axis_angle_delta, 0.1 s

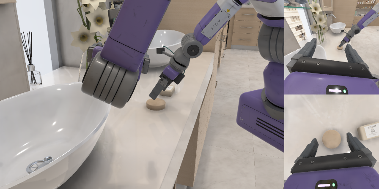R 526 212 66, 40 34 -85, 63 -78 -1, 94. L 234 481 310, 90 -44 -7, -44 -87 -21, 94. Camera -338 708 465, 83 -41 -38, -44 -90 0

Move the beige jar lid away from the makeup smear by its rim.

right position: 0.6 0.5 -1.8; rotation: -0.52 -0.22 -0.83 1.2
left position: 0.0 0.0 0.0
